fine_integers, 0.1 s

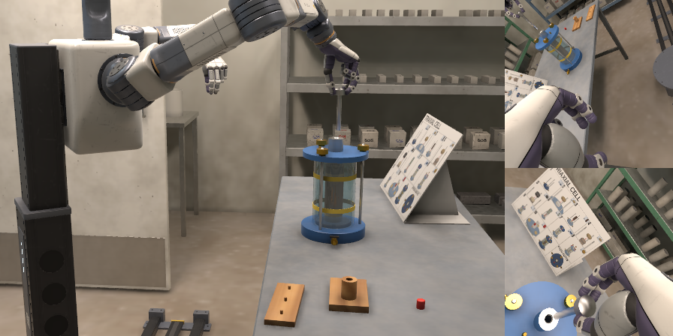R 614 -257 398, 0 -1 -100, 100 -5 0, 21, tips 14 27 124, 24 63 125, 6 64 125, -10 43 56, -22 42 51. L 565 456 332, 0 0 -100, 11 99 0, 39, tips 15 -20 125, 23 -73 125, 7 -74 125, -10 -40 66, -21 -39 59. Base. Camera -369 -1624 577, 46 86 -23, 88 -47 0
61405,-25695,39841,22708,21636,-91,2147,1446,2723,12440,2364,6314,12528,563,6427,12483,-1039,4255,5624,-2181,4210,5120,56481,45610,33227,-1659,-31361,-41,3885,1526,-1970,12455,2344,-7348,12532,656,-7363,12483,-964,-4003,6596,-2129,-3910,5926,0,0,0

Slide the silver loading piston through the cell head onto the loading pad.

61417,-25656,39930,22694,21649,-86,680,1506,3618,12243,2305,5917,12481,559,6069,12343,-1060,4280,5595,-2122,4120,5189,56476,45689,33197,-1657,-31360,-33,3873,1512,-1983,12455,2342,-7354,12530,659,-7356,12484,-968,-4004,6579,-2101,-3883,5843,2,-1,1
